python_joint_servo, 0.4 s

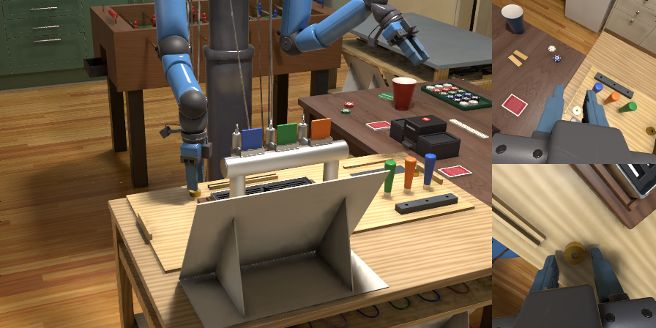R joints -5 10 76 0 -86 -62, 494 -181 50, 0 1 -100, 92 -40 0, 44. L joints 44 -12 139 7 -78 -7, 391 478 342, 63 44 -64, 57 -82 0, 28. Torso joints 840. Base. Camera 2126 -322 838, -90 15 -41, 17 99 1
right.servo_j([-0.081, 0.179, 1.319, 0.007, -1.498, -1.080])
right.gripper.move(0.044)
left.servo_j([0.766, -0.201, 2.431, 0.122, -1.365, -0.126])
left.gripper.move(0.028)
torso.move(0.840)
base.move(0.000, 0.000, 0.000)

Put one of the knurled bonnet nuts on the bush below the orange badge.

right.servo_j([-0.080, 0.180, 1.311, 0.001, -1.493, -1.087])
